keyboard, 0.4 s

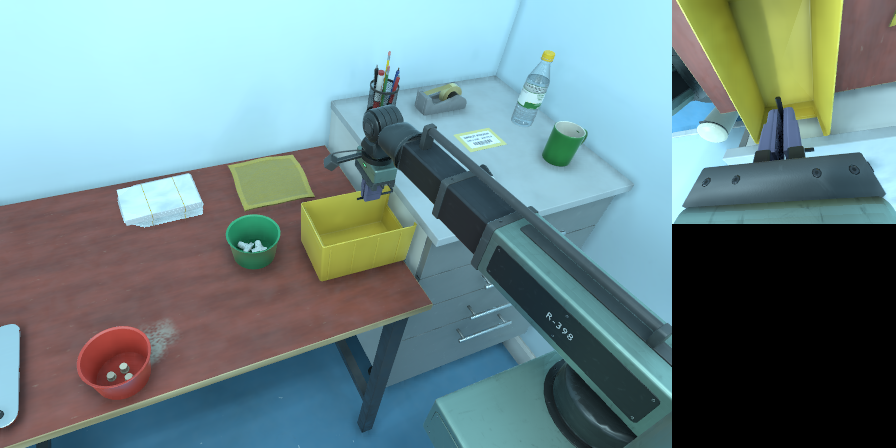R 138 707 821, 0 100 0, -37 0 93, 5. Base. Camera 1638, 6 70 71, 100 -8 0

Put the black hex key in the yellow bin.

> f12 x5
